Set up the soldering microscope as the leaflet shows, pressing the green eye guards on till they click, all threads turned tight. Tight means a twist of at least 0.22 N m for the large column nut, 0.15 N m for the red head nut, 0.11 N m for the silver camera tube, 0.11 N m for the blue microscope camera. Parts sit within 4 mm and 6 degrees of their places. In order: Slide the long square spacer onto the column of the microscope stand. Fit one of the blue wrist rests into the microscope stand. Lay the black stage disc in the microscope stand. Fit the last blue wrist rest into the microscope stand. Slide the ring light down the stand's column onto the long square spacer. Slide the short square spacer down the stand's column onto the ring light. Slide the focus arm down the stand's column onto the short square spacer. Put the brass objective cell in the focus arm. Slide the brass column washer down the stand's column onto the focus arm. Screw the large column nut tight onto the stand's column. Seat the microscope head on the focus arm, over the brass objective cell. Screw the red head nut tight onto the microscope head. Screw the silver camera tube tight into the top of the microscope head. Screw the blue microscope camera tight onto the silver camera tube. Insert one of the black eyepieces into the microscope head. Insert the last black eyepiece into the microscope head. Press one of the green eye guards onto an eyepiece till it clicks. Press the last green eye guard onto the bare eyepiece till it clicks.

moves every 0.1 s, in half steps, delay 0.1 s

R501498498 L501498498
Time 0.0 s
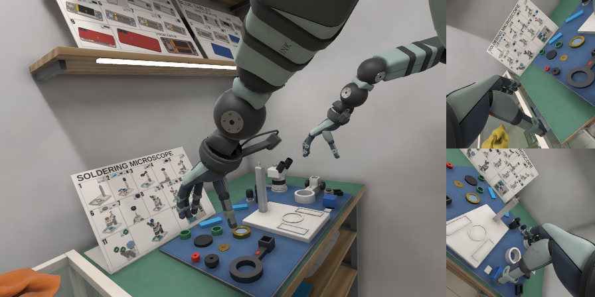C510 R572546445499600500426499567080t513490603i518589604m503590605r489590602e657478423 L489548353501600500575499434081t513510603i518411604m503411605r489410602e521476273

R501494498 L501494498
R502482499e496484501 L502482499e499484502
R502466499e496466501 L502466499e499466504
R501452498e498456501 L501452498e501456502
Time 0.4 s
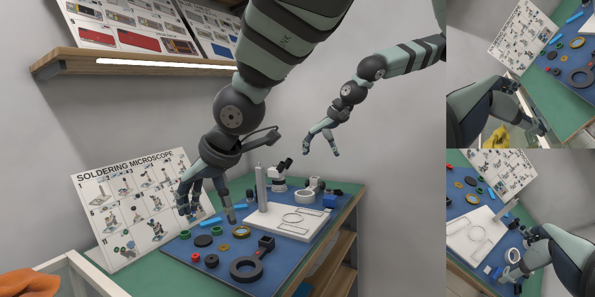C510 R572543445500600500426500567080t513490603i518589604m503590605r489590602e657474423 L489544353501600500575499434081t513510603i518411604m503411605r489410602e521472273

R503448497e498456499 L501448498e502456501
R501450498e498458499 L501450498e501458502
R502458499e496460501 L502458499e499460504
R502462499e496460501 L502462499e497462505
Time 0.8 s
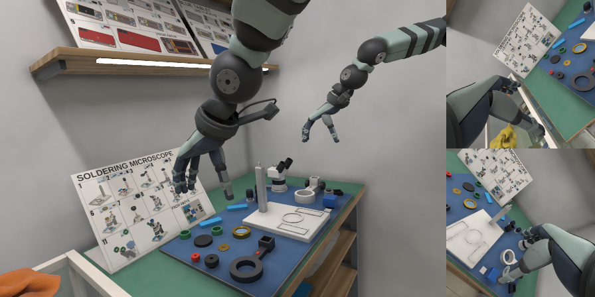C510 R572532445500600500426500567080t513490603i518589604m503590605r489590602e657465422 L489533353501600500575499434081t513510603i518411604m503411605r489410602e521463273

R502460499e496460501 L502460499e499460502
R501460498e496460501 L501460498e499460502
R501468498e495464505 L503470497e495464503
Re495478505 L501484498e495478505
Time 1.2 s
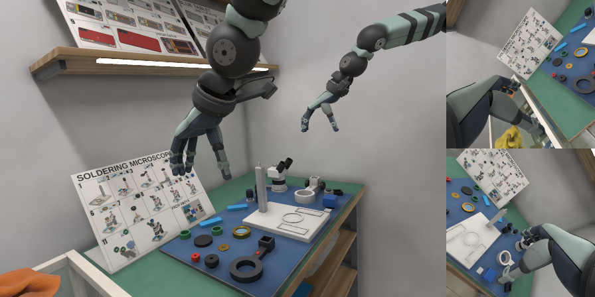C510 R572524445500600500426500567080t513490603i518589604m503590605r489590602e657456423 L489526353501600500575499434081t513510603i518411604m503411605r489410602e521454273

hold
hold
L502498499
hold
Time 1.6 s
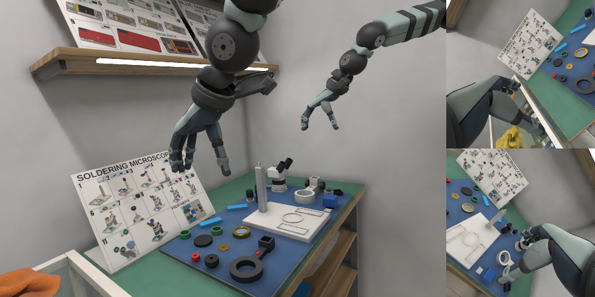C510 R572524445500600500426500567080t513490603i518589604m503590605r489590602e657456423 L489525353501600500575499434081t513510603i518411604m503411605r489410602e521453273

hold
B505496500
B513488501
B523478502
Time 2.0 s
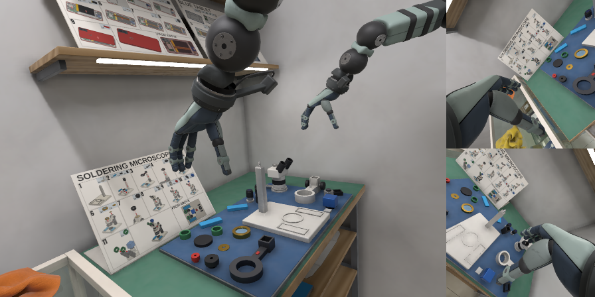C510 R572523447499600501426499567080t513490603i518589604m503590605r489590602e656456426 L489525355501600500575500434081t513510603i518411604m503411605r489410602e520453277

B532470502
B540464502
B544459502
B546458503
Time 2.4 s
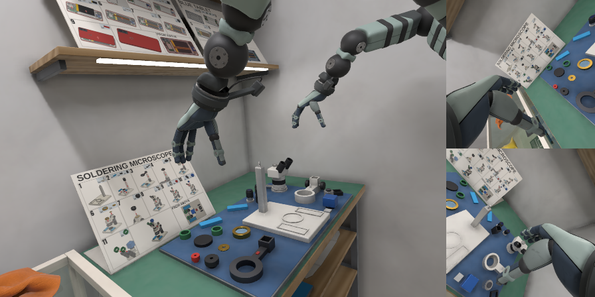C510 R568525474500600500425500567080t513490603i518589604m503590605r489590602e654456448 L486526381501600499575499434081t513510603i518411604m503411605r489410602e518453298

B545458503
L504496491 B542461503
B537466502
B530473502
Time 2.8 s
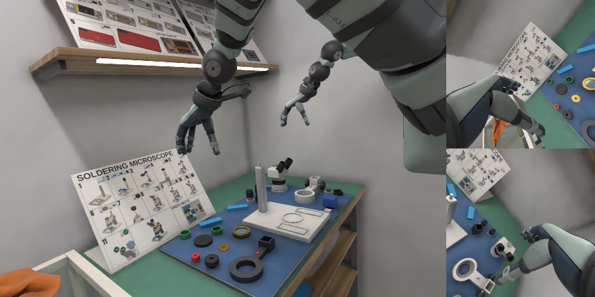C510 R565525495499600500425500566080t513490603i518589604m503590605r489590602e650456473 L484525402501600499576499435081t513510603i518411604m503411605r489410602e516453321

B521480501
B511489501
hold
hold
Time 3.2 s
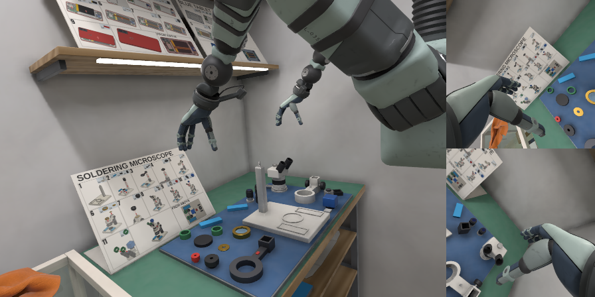C510 R564525503499600500425500566080t513490603i518589604m503590605r489590602e649455481 L483525410501600499576499435081t513510603i518411604m503411605r489410602e516453329

hold
hold
hold
hold
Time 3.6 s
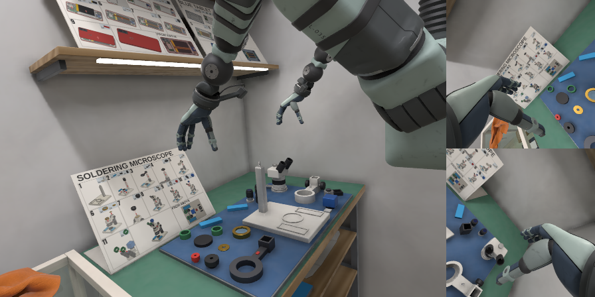C510 R564524502500600500425500566080t513490603i518589604m503590605r489590602e649456481 L483525409501600500576499435081t513510603i518411604m503411605r489410602e516453329

hold
hold
hold
hold
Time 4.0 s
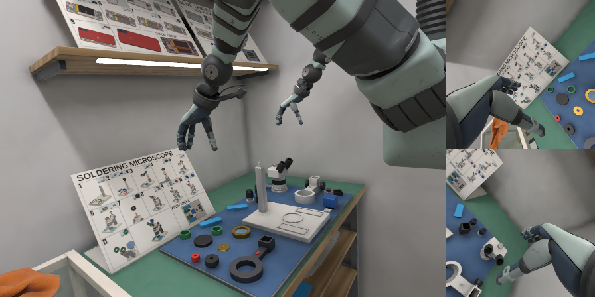C510 R564524502499600500425500566080t513490603i518589604m503590605r489590602e649456481 L483525408501600500576499435081t513510603i518411604m503411605r489410602e516453329

hold
hold
hold
hold
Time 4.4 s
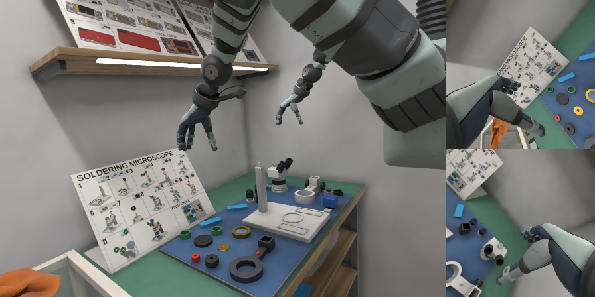C510 R564524502500600500425500566080t513490603i518589604m503590605r489590602e649456481 L483525409501600500576499435081t513510603i518411604m503411605r489410602e516453329

hold
hold
hold
R503498497
hold
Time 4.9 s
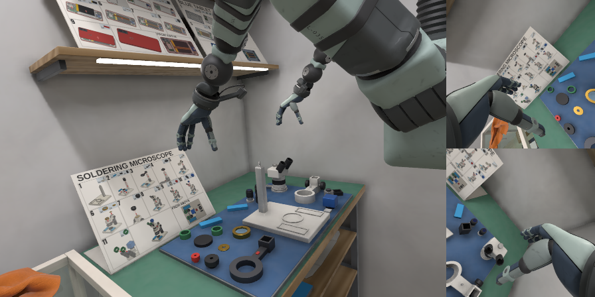C510 R564524502500600500425500566080t513490603i518589604m503590605r489590602e649456481 L483525409501600500576499435081t513510603i518411604m503411605r489410602e516453329

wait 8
Rm500499500
Ri498500500m500487500r500493501
Ri497500500m500460488r500468497
Ri496500500m501454471r501447475
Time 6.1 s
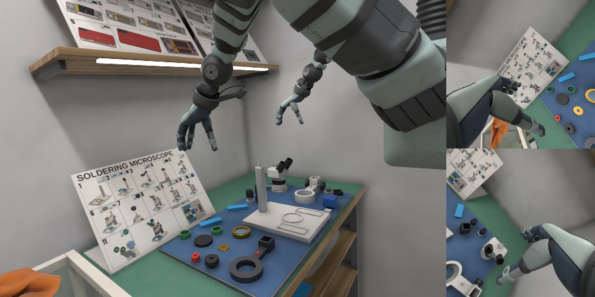C510 R564524502500600500425500566080t513490603i517589604m503581605r489585603e649456481 L483525409501600500576499435081t513510603i518411604m503411605r489410602e516453329

Ri497500500m502466461r502456458
Rm502485470r501478462
hold
Rm500499495r501499494
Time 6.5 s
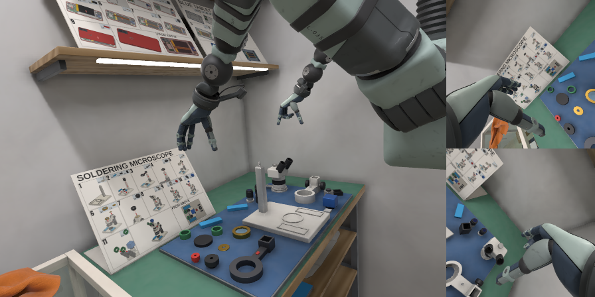C510 R564524502500600500425500566061t513490603i513589604m505537566r491534562e649456481 L483525409501600500576499435081t513510603i518411604m503411605r489410602e516453329

Rr501500495
R495494497499502502500t500503501i500497501m500500499
R486488493495506505500t500507501i500494501
R472504487490510509500t500510501i500491501
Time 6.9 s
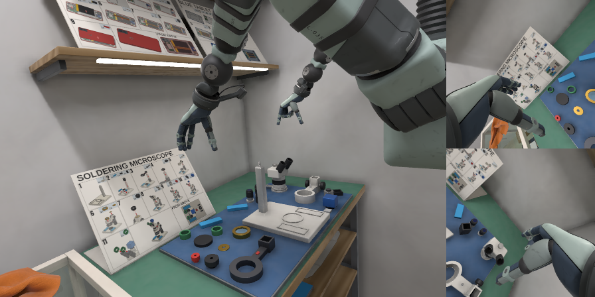C510 R563523501498600499425499567058t513491604i513587604m505537563r492533556e649455481 L483525409501600500576499435081t513510603i518411604m503411605r489410602e516453329

R459538484485516514500t500511500i500490500
R450564484482520519500t500510500i500490500
R450574484483522521500t500506500i500494500
R454578483483522521500t500505500i500494500
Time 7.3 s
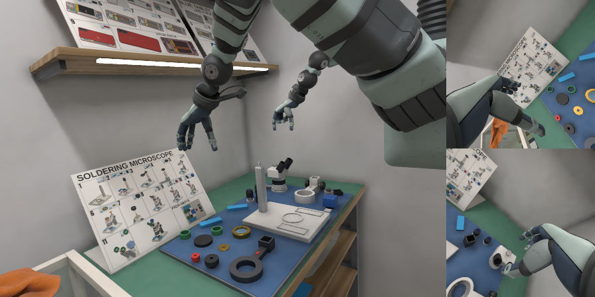C510 R553533498487598489434500575039t513504604i513574605m505537562r492533556e640460485 L483525408501600500576499435081t513510603i518411604m503411605r489410602e516453329

R456578480483522523500t500506500i500494500
R456576480485522522500t501521498i501480498m500500498r500500498
R456576480486522524500t499501500i499500500m499500500r499500500
R456578482486522524500m500500501e450566521
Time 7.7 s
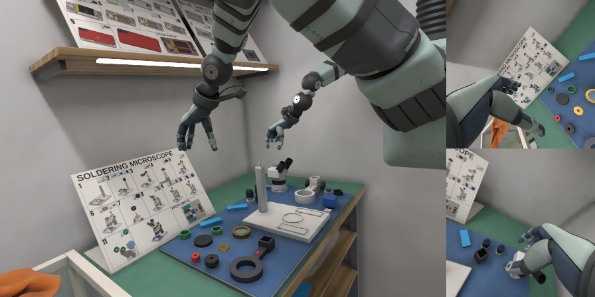C510 R543550494468593481448500585019t513517604i514561605m505537561r492533555e629470490 L483525409501600500576499435081t513510603i518411604m503411605r489410602e516453329

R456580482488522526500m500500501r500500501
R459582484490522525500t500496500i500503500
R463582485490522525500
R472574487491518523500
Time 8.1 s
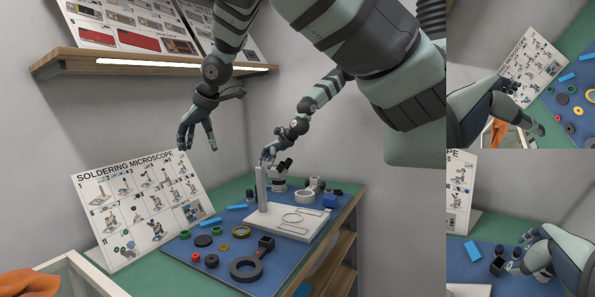C510 R531570490446582480465500594031t512509605i513569605m505537562r492533556e618485492 L483525409501600500576499435081t513510603i518411604m503411605r489410602e516453329

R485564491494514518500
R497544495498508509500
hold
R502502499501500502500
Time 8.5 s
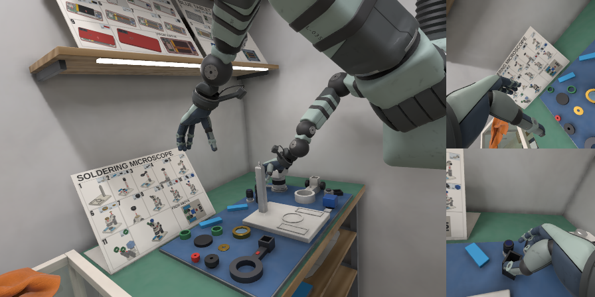C510 R529579489439577482471500596031t512509605i513569605m505537562r492533556e614494492 L483525408501600500576499435081t513510603i518411604m503411605r489410602e516453329

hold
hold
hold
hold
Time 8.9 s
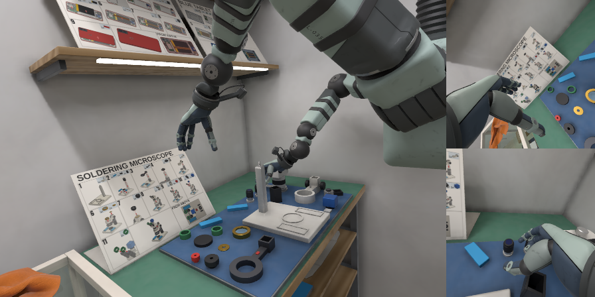C510 R529580489438576482471500596031t512509605i513569605m505537562r492533556e614494492 L483525408501600500576499435081t513510603i518411604m503411605r489410602e516453329

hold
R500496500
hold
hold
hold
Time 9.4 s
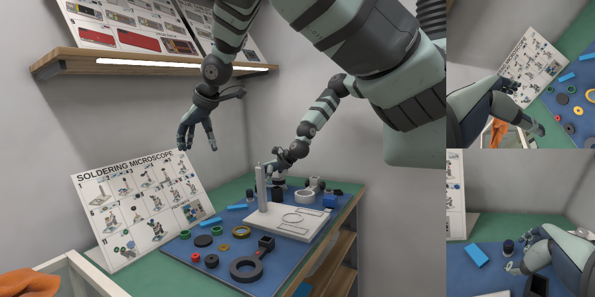C510 R529579489438576482471500596031t512509605i513569605m505537562r492533556e614494492 L483525408501600500576499435081t513510603i518411604m503411605r489410602e516453329

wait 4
R515492496
R533488491500498500500
R557492479498496501500
R570500474498496501500
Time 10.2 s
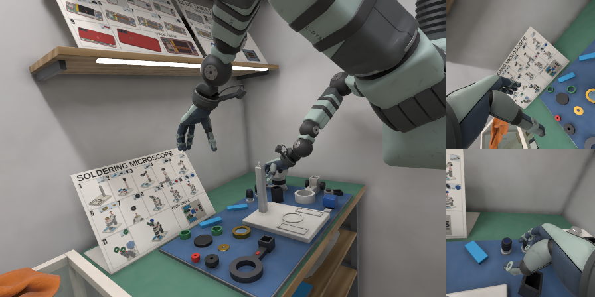C510 R535578487439576480470500595031t512509605i513569605m505537562r492533556e619492494 L483525408501600500576499435081t513510603i518411604m503411605r489410602e516453329

R562506490501496502500
R544510511
R522508513500498500500
R507502504
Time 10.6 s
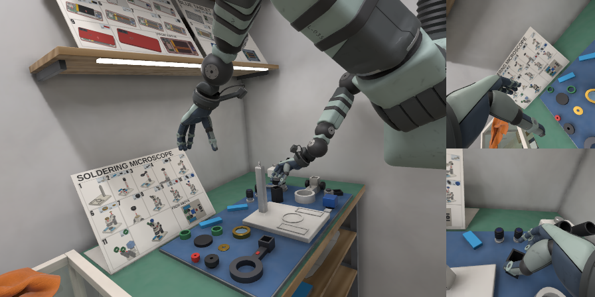C510 R545580487439576479468500595031t512509605i513569605m505537562r492533556e627493496 L483525409501600500576499435081t513510603i518411604m503411605r489410602e516453329

hold
hold
hold
hold
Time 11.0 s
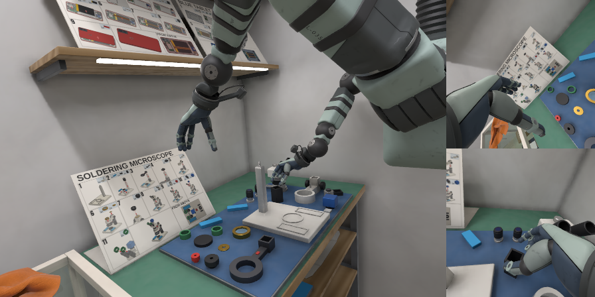C510 R545580487439576479467500595031t512509605i513569605m505537562r492533556e627492496 L483525408501600500576499435081t513510603i518411604m503411605r489410602e516453329

R502500499
R502502499
hold
hold
hold
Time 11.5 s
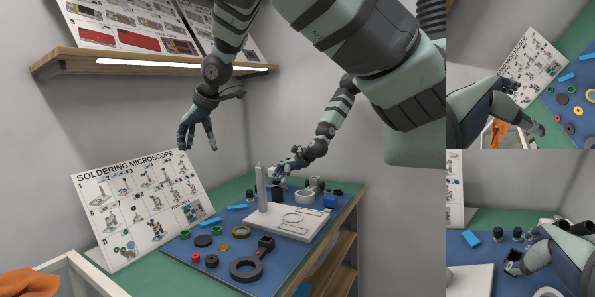C510 R545580488439576479468500595031t512509605i513569605m505537562r492533556e627493496 L483525408501600500576499435081t513510603i518411604m503411605r489410602e516453329

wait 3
R502510499
R502524499
R502532499
R502532499
